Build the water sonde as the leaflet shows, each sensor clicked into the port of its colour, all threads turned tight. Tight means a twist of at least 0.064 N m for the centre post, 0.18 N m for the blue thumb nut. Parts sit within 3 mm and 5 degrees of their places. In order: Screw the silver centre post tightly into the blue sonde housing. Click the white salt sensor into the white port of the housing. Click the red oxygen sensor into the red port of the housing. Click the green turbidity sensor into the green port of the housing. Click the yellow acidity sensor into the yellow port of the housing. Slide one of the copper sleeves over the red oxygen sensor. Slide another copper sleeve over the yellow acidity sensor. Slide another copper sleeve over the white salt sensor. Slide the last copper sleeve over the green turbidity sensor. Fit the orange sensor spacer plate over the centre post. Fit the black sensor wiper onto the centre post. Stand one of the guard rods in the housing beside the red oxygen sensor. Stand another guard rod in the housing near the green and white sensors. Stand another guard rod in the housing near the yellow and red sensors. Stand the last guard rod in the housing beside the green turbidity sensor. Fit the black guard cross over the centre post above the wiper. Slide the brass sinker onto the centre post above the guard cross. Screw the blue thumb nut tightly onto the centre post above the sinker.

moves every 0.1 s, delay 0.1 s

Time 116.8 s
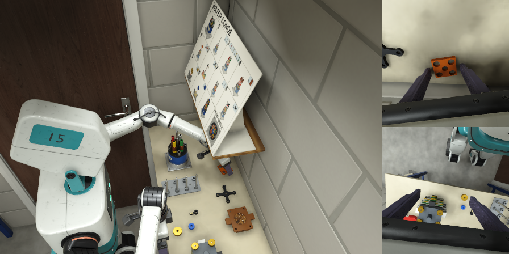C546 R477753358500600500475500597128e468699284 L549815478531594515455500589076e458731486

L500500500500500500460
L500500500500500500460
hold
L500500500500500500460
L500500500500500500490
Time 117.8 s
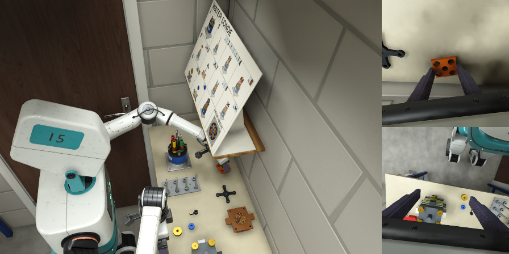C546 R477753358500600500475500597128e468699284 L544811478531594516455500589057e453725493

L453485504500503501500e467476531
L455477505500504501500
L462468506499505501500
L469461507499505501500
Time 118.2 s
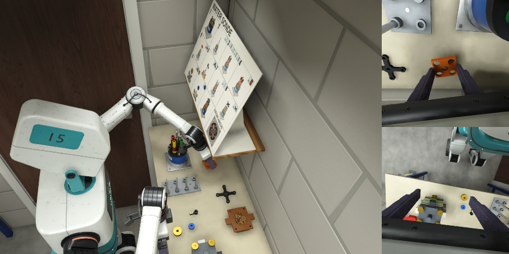C546 R477753358500600500475500597128e468699284 L524802480532594514460500592057e437716506

L475456508500505501500
L480453508501506501500
L483451507500506501500
L484451507500506501500e478485505
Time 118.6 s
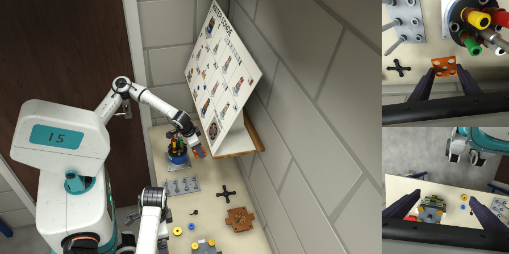C546 R477753358500600500475500597128e468699284 L514783483533594511468500595057e424710512

L483452508500506501500e478485504
L481453509500505501500
L477455509500504501500
L472460509500503500500
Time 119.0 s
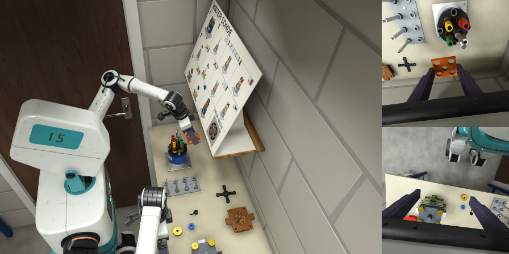C546 R477753358500600500475500597128e469698284 L505761487533594508476500597057e414705515

L468470508500502500500
L466483507
L474503506
L484522504e485511507
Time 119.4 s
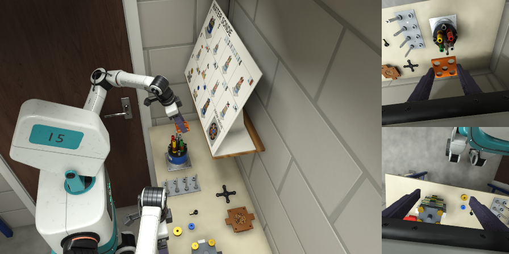C546 R477753358500600500475500597128e469698284 L492751490534594507479500598057e403708519

L492534502
L498535500
L500529500
L500520500
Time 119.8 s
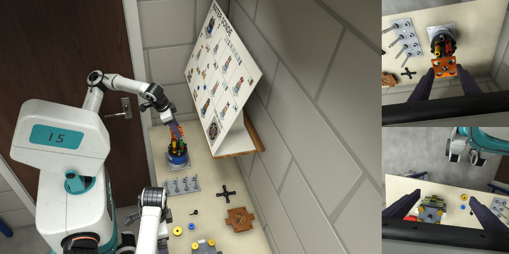C546 R477753358500600500475500597128e468698284 L489765491533594507479500598057e400713521

L500510499
hold
hold
hold
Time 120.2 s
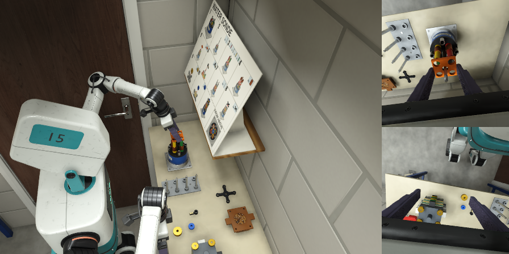C546 R477753358500600500475500597128e468698284 L489768491533594507479500598057e400714521

L500502501
L500505501
L500509501
L500513500
L500518500
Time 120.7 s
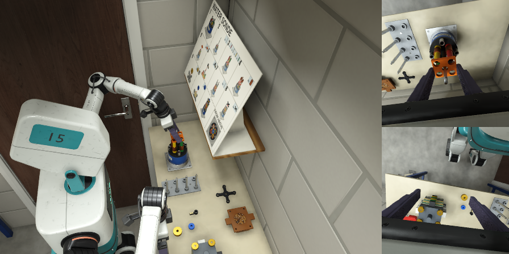C546 R477753358500600500475500597128e468698284 L489771491533594507479500598057e400715522

L500520500500501500500
L500516500
L500509500
L500503500
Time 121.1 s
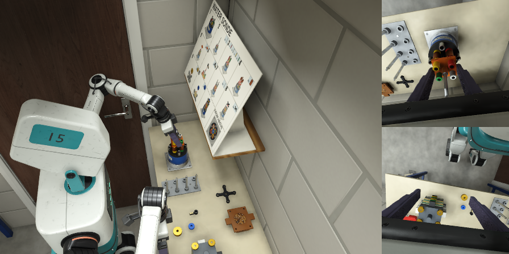C546 R477753358500600500475500597128e469698284 L489779491533594507479500598057e400718523

hold
hold
L500501500500500500510
hold
hold
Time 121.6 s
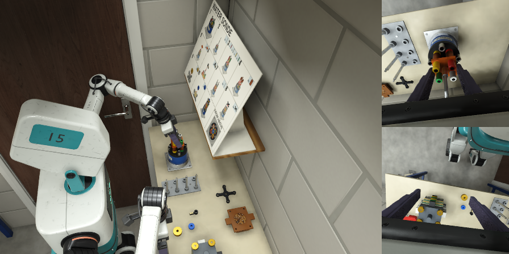C546 R477753358500600500475500597128e469698284 L489779491534594507479500598058e400718523

L500500500
L500492499e500493498
L499479499
L493471495
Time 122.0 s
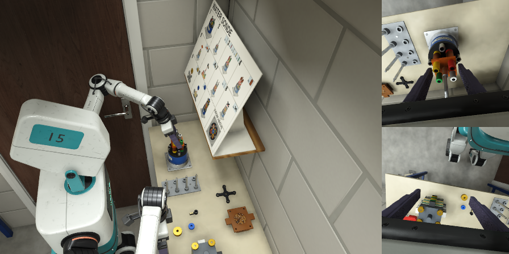C546 R477753358500600500475500597128e469698284 L488777491534594507479500598067e399716522

L484471488
L482480477500499501500
L486495464500499503500
L495507455500499505500e527478488
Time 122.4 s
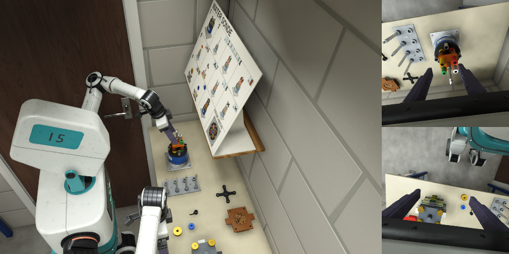C546 R477753358500600500475500597128e468698284 L482766484533594507479500598067e400712521

L506513452498499506500e539474481
L515516452498499507468e547476476
L519517454498498507500e552482471
L521518454497498508500e551489469
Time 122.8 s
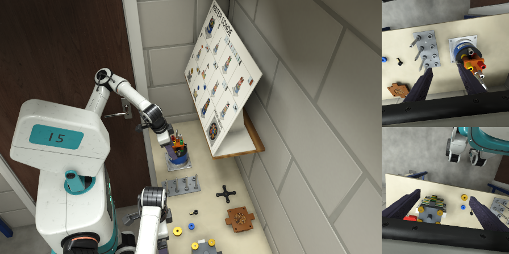C546 R477753358500600500475500597128e468698284 L486772463524597507477499597067e420701510

L522519455497498508500
L523520457497498507500
L523521457497498507500
L523523458497498507500
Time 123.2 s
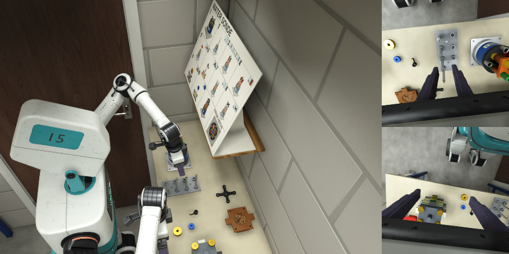C546 R477753358500600500475500597128e468698284 L495781443511599504473499596035e442702494

L522525459497499506500e537514462
L521528461498499505500e532516463
L521532463498499503500e529522465
L518535469498499502500e523523470
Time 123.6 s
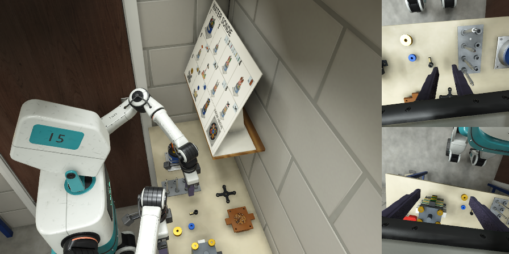C546 R477753358500600500475500597128e468698284 L504793424501600501471499596035e457710477

L513537479499500500500
L508532488
L504524496
L502514500
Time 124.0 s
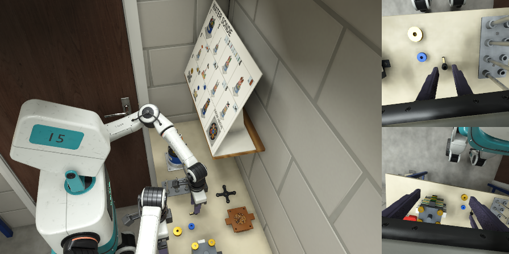C546 R477753358500600500475500597128e468698284 L509808416499600500471500596035e462718470

hold
hold
hold
hold
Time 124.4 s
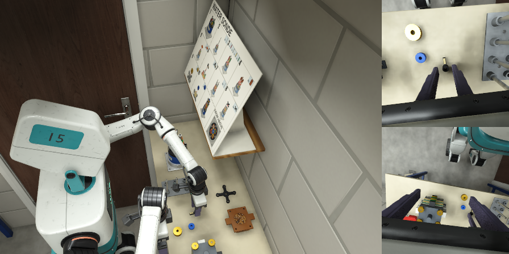C546 R477753358500600500475500597128e468698284 L509810416500600500471500596035e463719470

L501507500
L501513500500499500500
L500513500
L500509500
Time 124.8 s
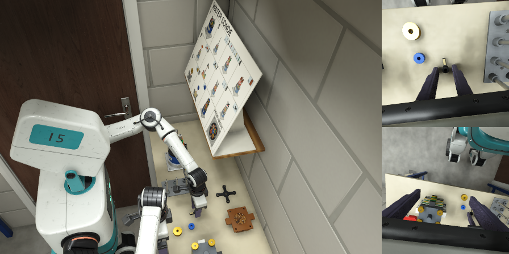C546 R477753358500600500475500597128e468698284 L509814416500600500470500595035e463721469

L500505500
hold
hold
L500500500500500500465
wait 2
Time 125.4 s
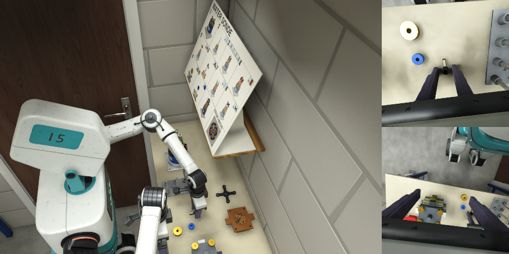C546 R477753358500600500475500597128e468698284 L509815416500600500470500595035e463722469

hold
hold
hold
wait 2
L498488507500497500500
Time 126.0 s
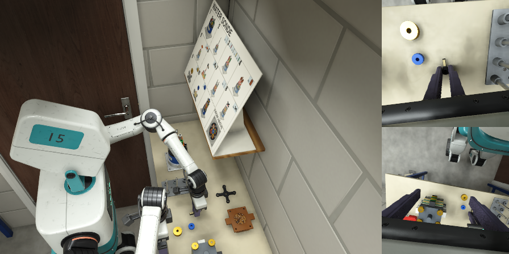C546 R477753358500600500475500597128e468698284 L509815416500600500470500595017e463722469

L496476515500493500500
L494466523500486500500
L491462529500480501500
L489460533500476501500e478472525
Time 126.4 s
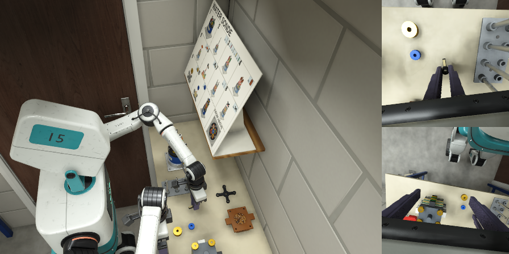C546 R477753358500600500475500597128e468698284 L507804424501600500455500590017e458713479

L489461534500474501500e476472523
L488462534500472501500
L488463535501470501500
L487464537501469500500
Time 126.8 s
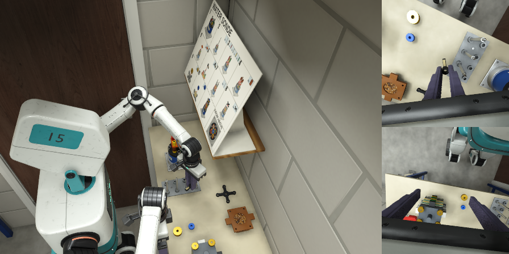C546 R477753358500600500475500597128e469698284 L502787439500600500423500564017e446702489

L486466539500469500500
L485468540500470501500
L486470541501471501500e470487516
L486472543501473501500e470489515
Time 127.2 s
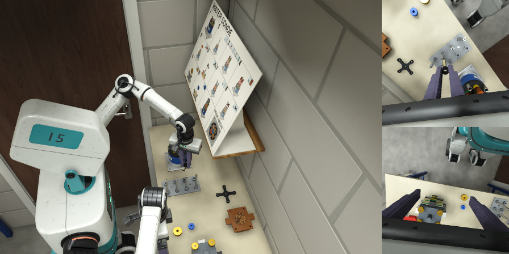C546 R477753358500600500475500597128e468698284 L496772456500600500402500522017e432696499

L487473544500475500500e471494515
L488475544500478500500e473497514
L488476544501482501500e477498512
L489478542501489501500e480500510
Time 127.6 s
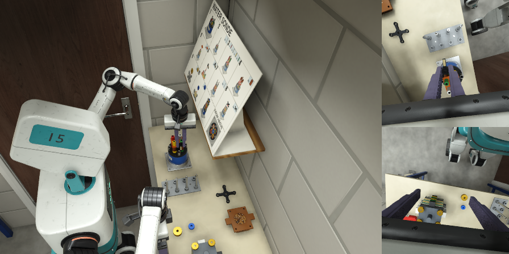C546 R477753358500600500475500597128e468698284 L491760476500600499401500485017e420694506

L491483537
L493493526
L496500515501500500500
L499502506
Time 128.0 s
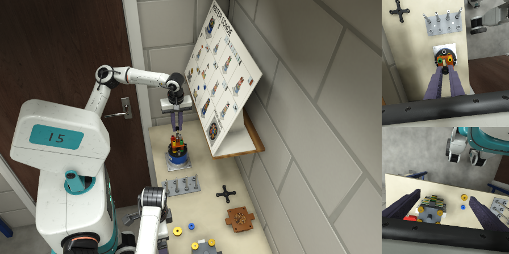C546 R477753358500600500475500597128e468699284 L487754490500600500402500479017e415696509

hold
hold
L501503500
L501505501
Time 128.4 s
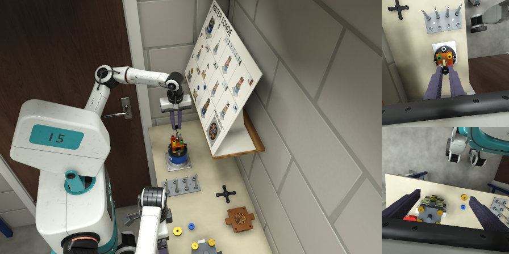C546 R477753358500600500475500597128e468699284 L487755491500600500402500479017e415696509

L501509501
L500510500
L500507500
hold
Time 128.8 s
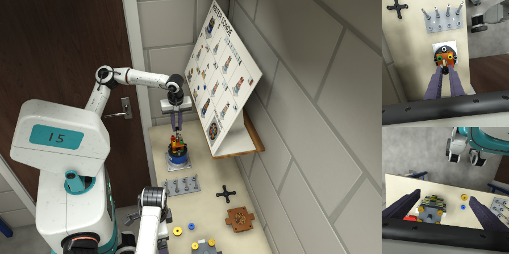C546 R477753358500600500475500597128e468699284 L487758491500600500402500479017e415697510

hold
hold
L500510499
L500521499
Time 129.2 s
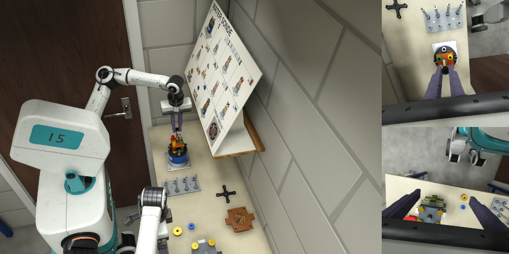C546 R477753358500600500475500597128e468699284 L487759491500600500402500479017e415698510

L501525499e502515508
L501523499e503518509
L501517499
L501510499
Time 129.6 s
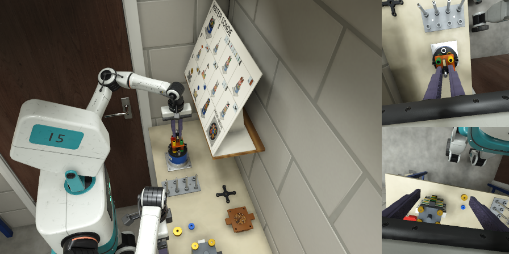C546 R477753358500600500475500597128e468699284 L487769491500600500402500479017e416704513

hold
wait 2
L501501499500501500510
L501501499500501500508
hold
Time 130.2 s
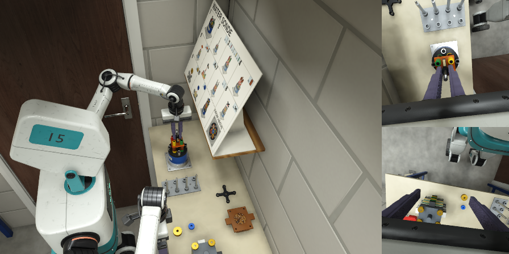C546 R477753358500600500475500597128e468699284 L487771491500600501402500479017e416704513

hold
hold
hold
L500493499
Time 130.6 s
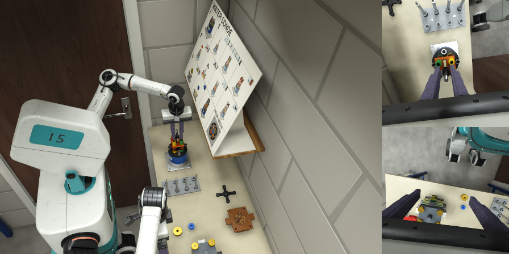C546 R477753358500600500475500597128e468699284 L487771491500600500402500480025e416704513

L500483497500501500500
L501480489500503500500
L503485476500505500500
L504496465500508500503
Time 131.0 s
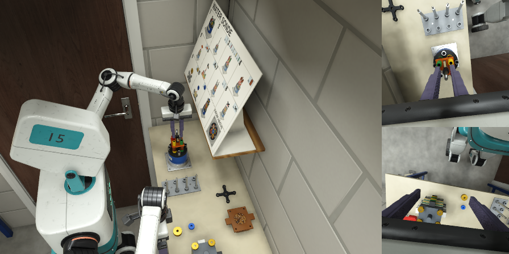C546 R477753358500600500475500597128e468699284 L488764485500600500401500484025e418701511

L504506457500511500500
L503515455500512500500e518494488
L500521455499513500500e518496488
L497524457499513500500
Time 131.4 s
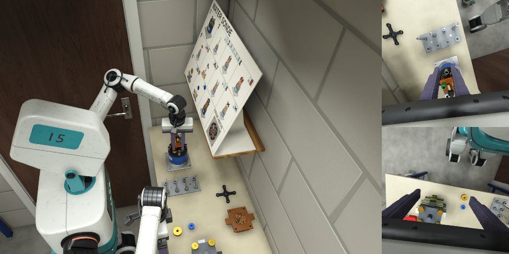C546 R477753358500600500475500597128e469698284 L489770466500600501400500502028e426699506

L496526459499513500500
L496525461499512500500
L498521464500509500500
L499516473500506500500
